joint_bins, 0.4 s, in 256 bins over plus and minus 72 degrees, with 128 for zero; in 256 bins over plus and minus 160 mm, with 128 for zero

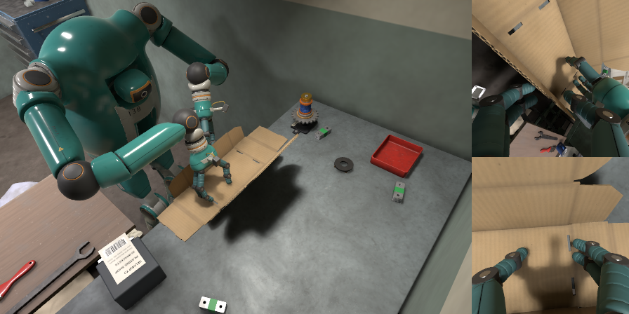R joints 73 46 -64 106 -129 93 -3, 514 -144 873, 37 -15 -92, -26 -96 5, 70, tips 0 -45 146, 12 42 147, -12 42 146. L joints 50 27 -38 121 -136 85 15, 428 -37 922, 35 -53 -77, 43 -64 64, 42, tips 0 29 146, 12 -31 147, -12 -28 147. Torso joints 471. Base. Camera 896 -593 1614, -38 57 -72, 88 46 -10

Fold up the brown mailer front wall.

127 129 127 134 122 128 132 154 128 128 128 128 128 128 128 128 128 131 131 139 129 144 138 136 81 128 128 128 128 130 128 128 128 128 128 128 128 128
